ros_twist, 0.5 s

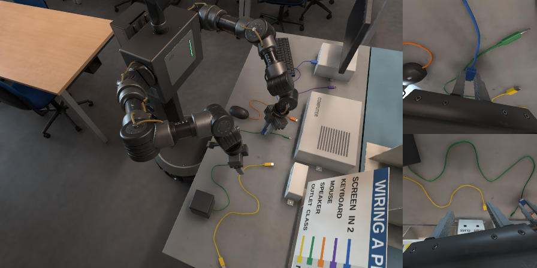R 585 -286 992, 23 12 -97, -47 88 0, 75. L 595 -39 888, -22 -26 -94, 76 -65 0, 20. Base. Camera 735 -666 1868, -34 40 -85, 85 52 -10

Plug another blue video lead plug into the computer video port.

right_twist: {linear: {x: 0.000, y: 0.000, z: 0.000}, angular: {x: 0.00, y: 0.00, z: 0.00}}
right_gripper: {position: 0.074}
left_twist: {linear: {x: 0.027, y: 0.176, z: 0.039}, angular: {x: 0.01, y: 0.00, z: 0.69}}
left_gripper: {position: 0.000}
cmd_vel: {linear: {x: 0.000, y: 0.000}, angular: {z: 0.000}}
